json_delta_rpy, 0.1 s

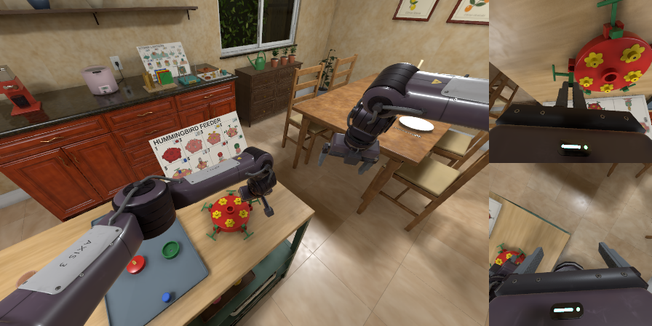R 549 -341 283, 27 -11 -96, -38 -92 -1, 110. L 601 -64 82, 42 12 -90, -27 96 0, 8. Base. Camera 141 -9 678, 75 -5 -66, -7 -100 0

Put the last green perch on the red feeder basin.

{"left": {"position": {"x": -0.2, "y": 0.3, "z": -7.2}, "rotation": {"roll": -0.2, "pitch": 0.1, "yaw": 0.2}, "grip": 0.05}}
